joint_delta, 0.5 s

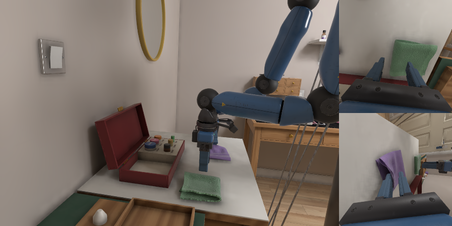R joints 26 10 54 46 -102 -40, 387 -190 40, -12 84 -53, -8 52 85, 20. L joints -16 -1 94 0 -93 15, 416 117 71, 0 0 -100, 3 100 0, 60. Torso joints 794. Base. Camera 388 845 404, 21 -96 -21, -98 -22 3

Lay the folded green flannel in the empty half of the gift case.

R552492628457412538512 L501499502501500499500 B500500500
